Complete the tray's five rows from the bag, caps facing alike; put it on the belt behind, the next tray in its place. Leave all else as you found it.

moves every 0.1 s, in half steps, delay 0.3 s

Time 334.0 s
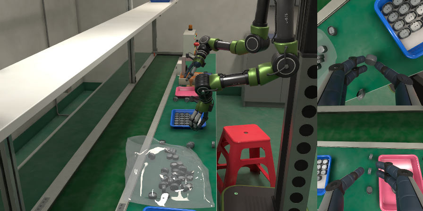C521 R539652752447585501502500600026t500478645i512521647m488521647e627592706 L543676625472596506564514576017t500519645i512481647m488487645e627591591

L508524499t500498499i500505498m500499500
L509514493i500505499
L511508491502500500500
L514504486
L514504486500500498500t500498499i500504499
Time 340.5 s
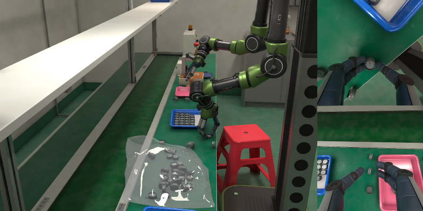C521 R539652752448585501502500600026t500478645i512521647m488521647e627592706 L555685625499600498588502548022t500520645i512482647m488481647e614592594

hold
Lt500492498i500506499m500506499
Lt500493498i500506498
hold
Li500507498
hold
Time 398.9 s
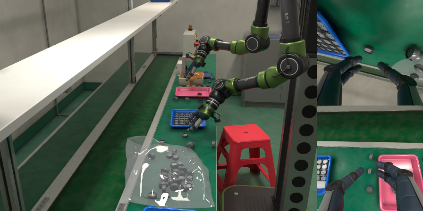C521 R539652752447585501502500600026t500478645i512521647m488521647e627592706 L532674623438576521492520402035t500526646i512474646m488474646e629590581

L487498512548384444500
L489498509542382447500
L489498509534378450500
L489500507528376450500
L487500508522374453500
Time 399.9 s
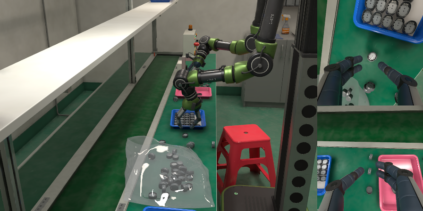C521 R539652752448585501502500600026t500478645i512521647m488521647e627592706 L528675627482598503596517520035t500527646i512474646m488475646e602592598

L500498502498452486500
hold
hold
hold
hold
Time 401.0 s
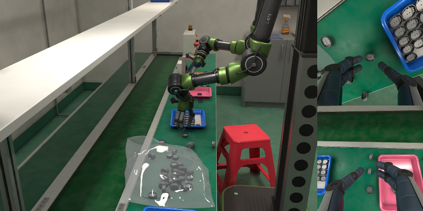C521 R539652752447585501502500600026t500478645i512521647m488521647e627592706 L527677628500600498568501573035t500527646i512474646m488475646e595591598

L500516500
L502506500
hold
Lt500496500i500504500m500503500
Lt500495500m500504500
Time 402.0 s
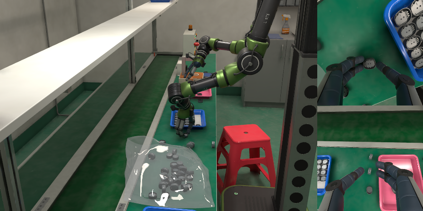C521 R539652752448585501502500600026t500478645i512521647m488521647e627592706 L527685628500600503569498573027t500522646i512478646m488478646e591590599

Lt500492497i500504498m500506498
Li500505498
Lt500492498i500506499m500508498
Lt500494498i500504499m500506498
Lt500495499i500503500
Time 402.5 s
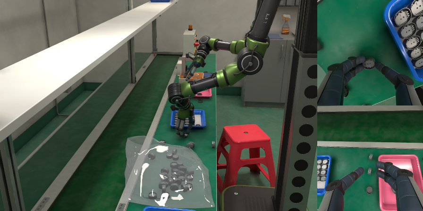C521 R539652752448585501502500600026t500478645i512521647m488521647e627592706 L527685628500600503569498573023t500520645i512481646m488479646e591590599

hold
Li500503499m500505499
hold
L502492500
L502480500500500502500
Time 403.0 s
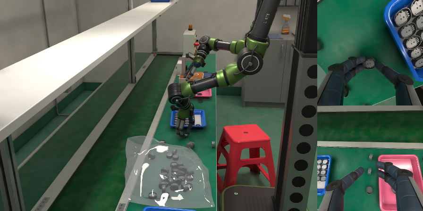C521 R539652752447585501502500600026t500478645i512521647m488521647e627592706 L527685628500600503569498573023t500520645i512481646m488479646e591590599

L504468503503510508500
L509460509506524517500
L516458516508548531500
L523462525508572545500
L528468533500590552500
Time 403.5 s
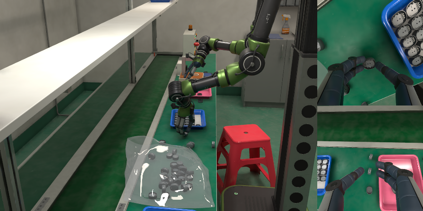C521 R539652752448585501502500600026t500478645i512521647m488521647e627592706 L527682629498600504570499571023t500520645i512481646m488479647e593590598

L529470541491602556500
L530470545480608551500t500494498i500504499m500506498
L530472547469610546500t500493498m500507498
L530476547460610539500i500505499m500508498
L530482549454610532500
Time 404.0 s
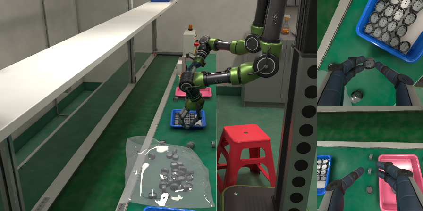C521 R539652752447585501502500600026t500478645i512521647m488521647e627592706 L531675635471595514594524525023t500520645i512481646m488479647e607592596

L530490551446610521500t500492498
L529498553441608509500
L527506553436606500500
L525512553434604488500
L524514551435602478500
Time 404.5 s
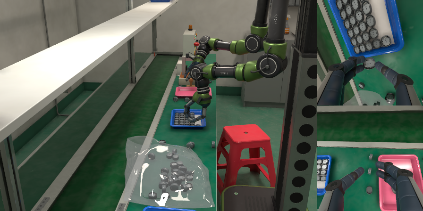C521 R539652752448585501502500600026t500478645i512521647m488521647e627592706 L537671644460591514574541446022t500519645i512481646m488479646e613592594

L524516549435600466500
L522516546440596455500
L519516544445590446500
L517514536453576445500
L513510527464558452500
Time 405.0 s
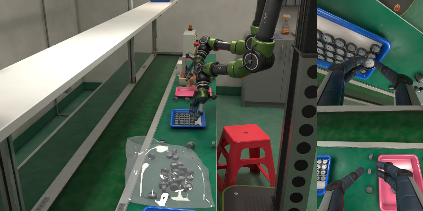C521 R539652752448585501502500600026t500478645i512521647m488521647e627592706 L542674655476597496517500401022t500519645i512481646m488479647e602591607

L510506515476536465500
L505502507487520479500t500495498i500503499m500506498
hold
hold
L502498498
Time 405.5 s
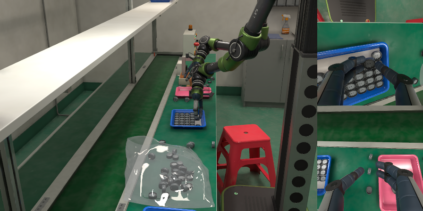C521 R539652752448585501502500600026t500478645i512521647m488521647e627592706 L545677660501596473469475408022t500519645i512481646m488479647e591584628

hold
L502500498502498504500
L506504497510496517500
L509508495520494532500
L515514490527494543500
L515516490530492547500
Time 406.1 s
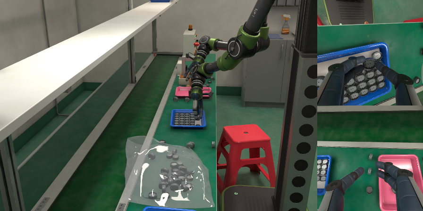C521 R539652752447585501502500600026t500478645i512521647m488521647e627592706 L545677661502596472466474409023t500520645i512481646m488479646e589583630

L511520491525494537500
L507520495517496524500
L504518498
L502516500t500496499i500502499m500504499
Lt500499500i500501500m500501500
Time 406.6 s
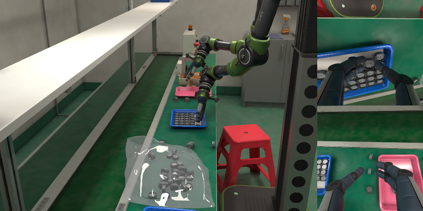C521 R540652752447585501502500600026t500478645i512521647m488521647e627592706 L547680660479597487476482405023t500520645i512481646m488479646e600589617

Lt500501500i500499500m500499500
L502500498t500502500i500498500m500498500
Lt500503500i500496500m500497500
Lt500503500m500497500
Lt500503500m500498500
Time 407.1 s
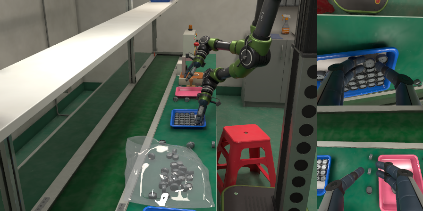C521 R539652752448585501502500600026t500478645i512521647m488521647e627592706 L547683660474596491477484404024t500521646i512481646m488479647e601589616

hold
Li500499500
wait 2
L502484496500498502500
L499468490502496504500t500495500i500504500m500504500
L490452471506482513500i500505500m500505500
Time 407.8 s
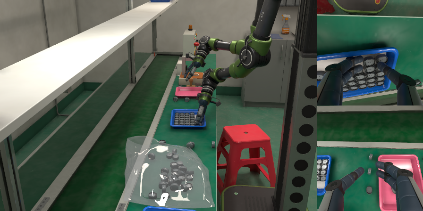C521 R539652752447585501502500600026t500478645i512521647m488521647e627592706 L547683660474596491477485404032t500525646i512476646m488475647e601589616

L479446444513466523500t500495500m500505500
L466450405520442534500t500496500i500504500m500505500
L453456375527424541500t500496499m500503499
L444470354533410540500t500499500i500502500m500503500
L437482343535406536500m500501500
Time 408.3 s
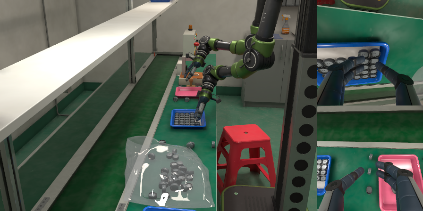C521 R539652752447585501502500600026t500478645i512521647m488521647e627592706 L545676655468594491489487401023t500520646i512480646m488480647e603591610

L434490339534402530500
L434496339531402522500
L432498339528400515500
L430500339525398507500
L428502341518398500500
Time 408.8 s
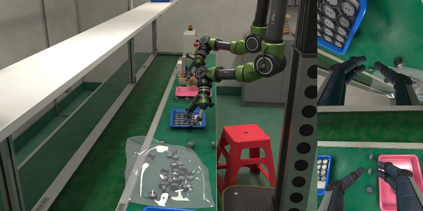C521 R539652752447585501502500600026t500478645i512521647m488521647e627592706 L532671626453587487549514414019t500518645i512483646m488483647e611592595

L433506349511400493500
L442506374505416491500
L458506404499434490500
L475502443497460492500
L488500471
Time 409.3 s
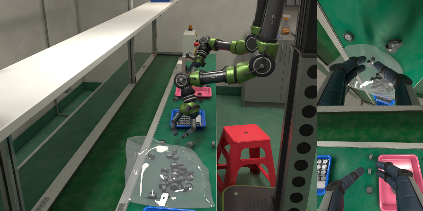C521 R539652752447585501502500600026t500478645i512521647m488521647e627592706 L518672595466589470591524467019t500518646i512483646m488483647e603592597

hold
hold
hold
hold
hold
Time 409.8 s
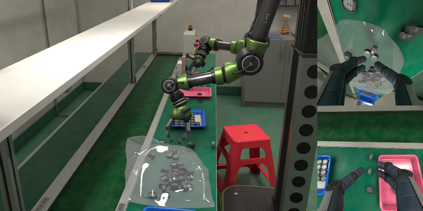C521 R539652752447585501502500600026t500478645i512521647m488521647e627592706 L514672585477590462597520489019t500518646i512483646m488483647e590590597

hold
L502500502
hold
hold
hold
hold
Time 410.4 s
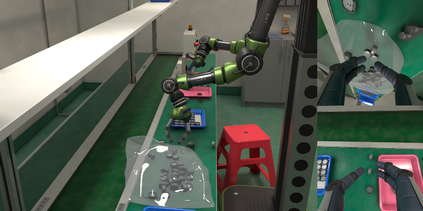C521 R539652752448585501502500600026t500478645i512521647m488521647e627592706 L514672585477590462597520489019t500518646i512483646m488483647e590590598

L500516496502498502500
L499534494506498503500
L499550490508498503500
L499552488
L497542488504500502500
L497530490502500502500
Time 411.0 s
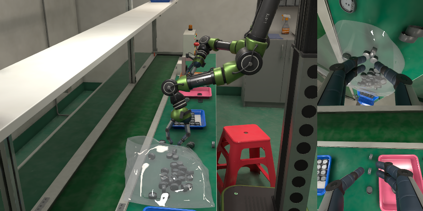C521 R539652752448585501502500600026t500478645i512521647m488521647e627592706 L514676585477590464597521490019t500518646i512483646m488483647e589590597

hold
L500506496
hold
Lt500496500i500504500m500504500
Lt500495500m500505500
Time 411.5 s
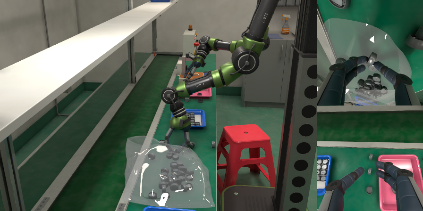C521 R539652752448585501502500600026t500478645i512521647m488521647e627592706 L513683583476591466597522491019t500518646i512483646m488483647e586589597

Lt500495500i500505500m500505500
Lt500495500i500505500m500505500
Lt500498500i500501500m500501500
Lt500495498i500503499m500503499
Lt500493497i500506498m500505498
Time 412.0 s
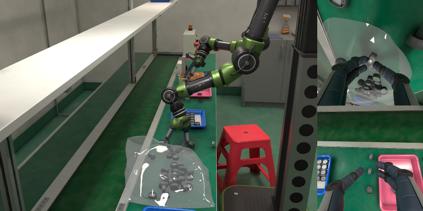C521 R539652752448585501502500600026t500478645i512521647m488521647e627592706 L513683583476591466597522491010t500514646i512487647m488487647e586589597

Lt500492496i500507497
Lt500493497i500508497m500505498
hold
Lt500495498
Li500509497
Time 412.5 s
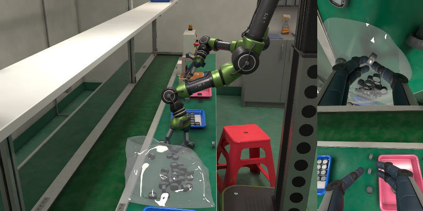C521 R539652752448585501502500600026t500478645i512521647m488521647e627592706 L513683583476591466597522491003t500510644i512487647m488492645e586589597

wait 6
L504488503
L507474505
L509454507
L509438507
L507438505
L504446503
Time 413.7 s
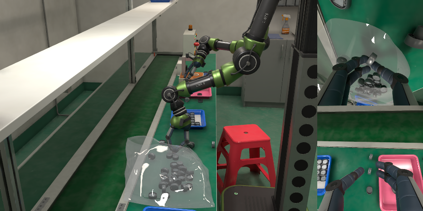C521 R539652752448585501502500600026t500478645i512521647m488521647e627592706 L513681584476591466597522491002t500510644i512487647m488495644e587589597

L502466502
L502482500
Lt500496499i500510496
hold
hold
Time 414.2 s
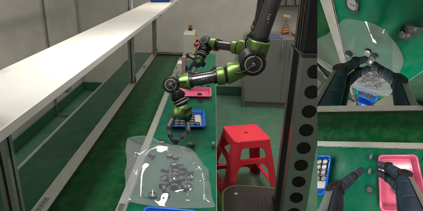C521 R539652752447585501502500600026t500478645i512521647m488521647e627592706 L514671585476591466597522491002t500510644i512487647m488495644e592590597

L511504527508504515500
L519508556516510530500
L533514591524516549500
L538516610530518561500
L543524620532520567500
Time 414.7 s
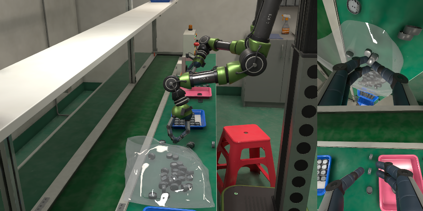C521 R539652752448585501502500600026t500478645i512521647m488521647e627592706 L514671586473591468596526490003t500511645i512488646m488495644e593591597

L541530618532520567500
L534538601527518557500
L526544577522514546500
L518546548516510530500
L511544525i500507497
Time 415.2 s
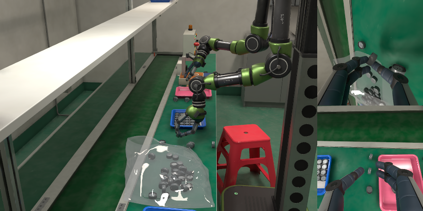C521 R540652752447585501502500600026t500478645i512521647m488521647e627592706 L521675608436576489577563488003t500511645i512488646m488495644e618592593

L505532509t500498499i500502499
L502522504t500501500i500499500m500499500
Lt500502500i500498500m500498500
Lt500504500i500497500m500496500
L502498498t500505500i500496500m500495500
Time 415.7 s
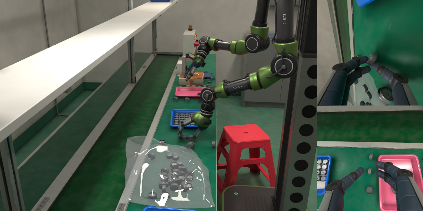C521 R539652752448585501502500600026t500478645i512521647m488521647e627592706 L523683617424565499564576490003t500511645i512487646m488495644e624591590

L504496498t500508500i500494500m500490502
L505494495i500496500m500490502
L507494495m500491502
L513494492i500499500
L521494487t500502501
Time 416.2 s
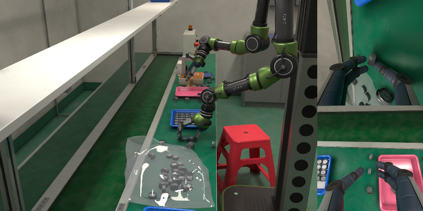C521 R539652752447585501502500600026t500478645i512521647m488521647e627592706 L523684617424565499564576490016t500518645i512482647m488488645e623592590

L528490482
L532484480t500505500i500495500m500494500
L528470482503496496500t500505500i500494500m500493501
L523458487508490487500
L508458497522478469500m500497500
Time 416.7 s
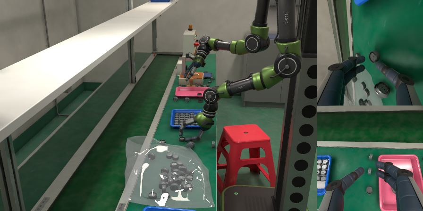C521 R539652752448585501502500600026t500478645i512521647m488521647e627592706 L526682615424565499564576490024t500522646i512480647m488481646e627591589

L495464509534462451500m500499500
L480474519542446432500
L473484525545434420500
L469488528540428415500
L469490528532426416500
